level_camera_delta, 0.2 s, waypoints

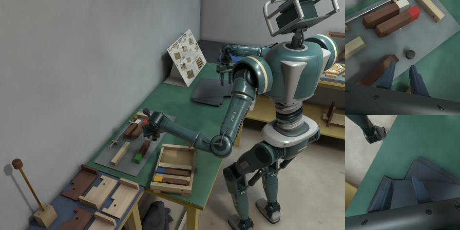R 303 848 1429, 7 98 -17, -93 0 -37, 40. L -133 898 1018, -18 85 50, 94 1 33, 30. Base. Camera 989, -2 60 80, 100 3 0

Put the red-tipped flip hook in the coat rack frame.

R500500500 L472498543497531500500 B500500500
